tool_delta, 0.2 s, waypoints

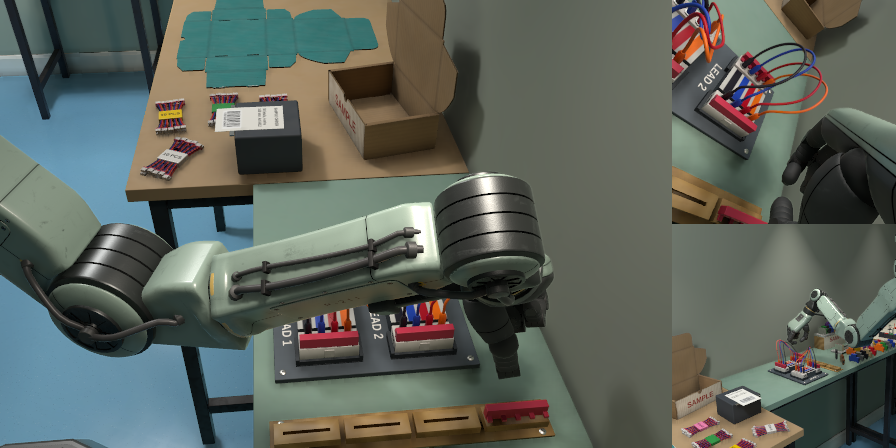R 186 536 440, 32 93 -17, 16 12 98, 6, tips 23 38 129, 24 74 131, 8 52 90, -13 48 80. Base. Camera 633, 0 64 77, 100 -1 0

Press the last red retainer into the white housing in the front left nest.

R496492540482504480501t500499500i500501499m500501500r500500500 B500500500
